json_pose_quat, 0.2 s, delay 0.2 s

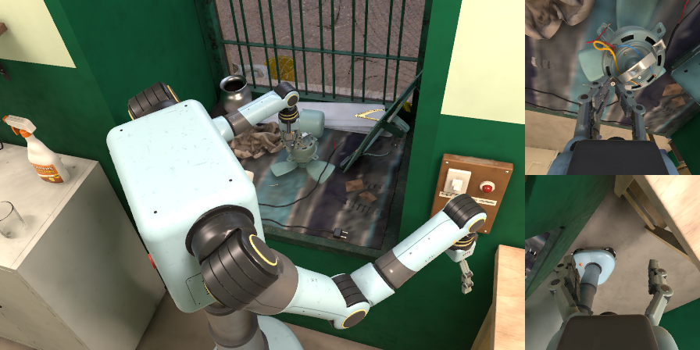R 516 -241 248, 0 0 -100, 0 -100 0, 104. L 441 458 134, 1 0 -100, 87 -49 0, 10. Camera -50 -677 1342, 21 65 -73, 90 -43 -12
{"right": {"position": [0.516, -0.241, 0.248], "rotation": [0.000, 1.000, 0.000, 0.000], "gripper": 0.104}, "left": {"position": [0.441, 0.458, 0.134], "rotation": [0.001, 0.863, 0.504, 0.003], "gripper": 0.010}}

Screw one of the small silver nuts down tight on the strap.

{"left": {"position": [0.439, 0.462, 0.135], "rotation": [0.000, 0.974, 0.227, 0.006], "gripper": 0.009}}
